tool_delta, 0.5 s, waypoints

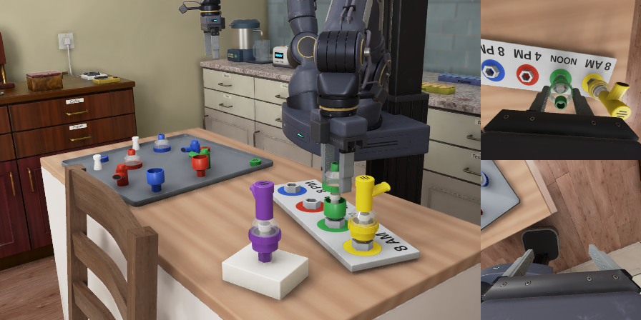R -99 184 1757, 0 100 0, -26 0 97, 110. L 160 319 874, 0 100 0, 36 0 -93, 47. Base. Camera 421, -1 30 95, 100 3 0

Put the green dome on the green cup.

R500500500500500500500 L499498524500500500495 B500500500
